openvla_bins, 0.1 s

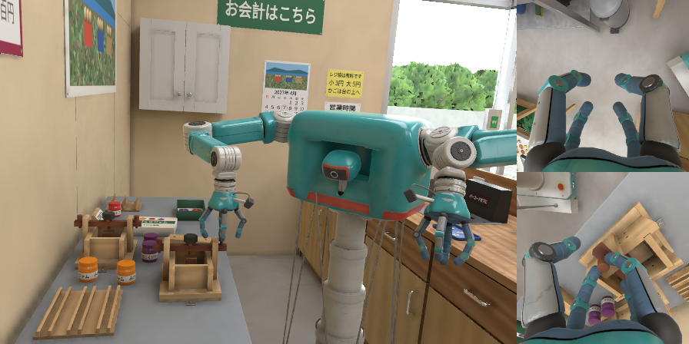R -102 174 1211, -6 98 17, -98 -3 -18, 75, tips 0 -44 123, 13 0 126, 0 45 123, -12 0 126. L 365 169 862, -21 95 -22, -84 -6 54, 44, tips 0 29 123, 29 0 123, 0 -29 123, -29 0 123. Base. Camera 1332, 6 -98 -19

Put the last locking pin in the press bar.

128 132 129 128 128 127 153 128 128 128 128 128 128 128 128 128 128 128 128 128 128 128 128 128 128 90 128 128 128 128 128 128 128 128 128 128 128 128 128 128 128
